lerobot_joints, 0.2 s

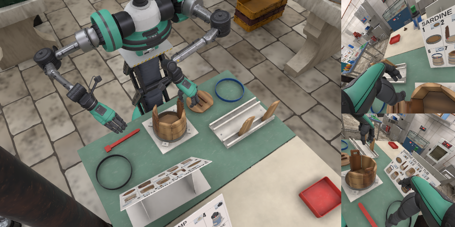R joints -46 72 55 119 98 -67 -9, 371 -369 299, -7 16 -99, 91 42 0, 96, tips 15 -12 123, 21 106 124, 4 106 125, -13 107 122, -28 104 102. L joints 97 13 -98 99 63 -99 115, 454 -25 275, -2 -1 -100, -86 -50 2, 36, tips 15 -22 124, 24 -72 125, 6 -72 126, -10 -40 66, -22 -39 59. Torso joints 408. Base. Camera 1041 -443 1287, -48 26 -84, 53 85 -3
{"right_j1.pos": -46.5, "right_j2.pos": 72.4, "right_j3.pos": 55.2, "right_j4.pos": 118.6, "right_j5.pos": 98.3, "right_j6.pos": -66.5, "right_j7.pos": -9.4, "right_grip.pos": 100, "right_thumb_x.pos": 14.9, "right_thumb_y.pos": -12.1, "right_thumb_z.pos": 123.1, "right_index_x.pos": 21.1, "right_index_y.pos": 105.7, "right_index_z.pos": 124.2, "right_middle_x.pos": 3.9, "right_middle_y.pos": 106.3, "right_middle_z.pos": 125.3, "right_ring_x.pos": -12.5, "right_ring_y.pos": 106.7, "right_ring_z.pos": 121.6, "right_little_x.pos": -28.2, "right_little_y.pos": 104.4, "right_little_z.pos": 102.2, "left_j1.pos": 96.6, "left_j2.pos": 13.2, "left_j3.pos": -97.7, "left_j4.pos": 98.8, "left_j5.pos": 62.6, "left_j6.pos": -98.7, "left_j7.pos": 114.6, "left_grip.pos": 37, "left_thumb_x.pos": 15.2, "left_thumb_y.pos": -21.6, "left_thumb_z.pos": 124.3, "left_index_x.pos": 24.0, "left_index_y.pos": -71.8, "left_index_z.pos": 125.4, "left_middle_x.pos": 5.9, "left_middle_y.pos": -72.3, "left_middle_z.pos": 125.6, "left_ring_x.pos": -10.1, "left_ring_y.pos": -40.2, "left_ring_z.pos": 65.8, "left_little_x.pos": -21.6, "left_little_y.pos": -39.0, "left_little_z.pos": 59.4, "t1.pos": 407.8, "forward.pos": 0.0, "left.pos": 0.0, "turn_left.pos": 0.0}

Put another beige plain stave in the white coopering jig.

{"right_j1.pos": -46.3, "right_j2.pos": 72.5, "right_j3.pos": 55.5, "right_j4.pos": 118.6, "right_j5.pos": 98.4, "right_j6.pos": -66.8, "right_j7.pos": -9.3, "right_grip.pos": 100, "right_thumb_x.pos": 14.9, "right_thumb_y.pos": -12.0, "right_thumb_z.pos": 123.1, "right_index_x.pos": 21.1, "right_index_y.pos": 105.6, "right_index_z.pos": 124.3, "right_middle_x.pos": 3.9, "right_middle_y.pos": 106.3, "right_middle_z.pos": 125.3, "right_ring_x.pos": -12.6, "right_ring_y.pos": 106.7, "right_ring_z.pos": 121.6, "right_little_x.pos": -28.2, "right_little_y.pos": 104.3, "right_little_z.pos": 102.2, "left_j1.pos": 97.8, "left_j2.pos": 22.4, "left_j3.pos": -98.5, "left_j4.pos": 98.8, "left_j5.pos": 60.5, "left_j6.pos": -90.5, "left_j7.pos": 101.6, "left_grip.pos": 37, "left_thumb_x.pos": 15.3, "left_thumb_y.pos": -21.6, "left_thumb_z.pos": 124.3, "left_index_x.pos": 24.0, "left_index_y.pos": -71.9, "left_index_z.pos": 125.4, "left_middle_x.pos": 5.9, "left_middle_y.pos": -72.4, "left_middle_z.pos": 125.5, "left_ring_x.pos": -10.2, "left_ring_y.pos": -40.3, "left_ring_z.pos": 65.0, "left_little_x.pos": -21.4, "left_little_y.pos": -38.9, "left_little_z.pos": 59.5, "t1.pos": 406.0, "forward.pos": 0.0, "left.pos": 0.1, "turn_left.pos": 0.0}
